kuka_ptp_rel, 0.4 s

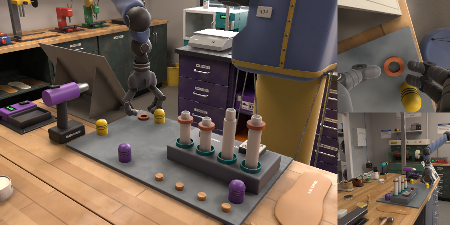R joints 108 55 -127 126 -67 -4 1, 577 -332 915, -1 0 -100, -91 41 1, 48, tips 0 -36 159, 15 35 160, -15 34 160. Torso joints 756. Base. Camera 1459 473 1428, -73 -56 -39, -61 79 0

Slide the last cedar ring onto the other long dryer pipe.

PTP_REL {A1 -3.26, A2 0.30, A3 1.91, A4 -0.75, A5 -0.31, A6 -1.73, A7 -0.64}
GRIP(48.3)
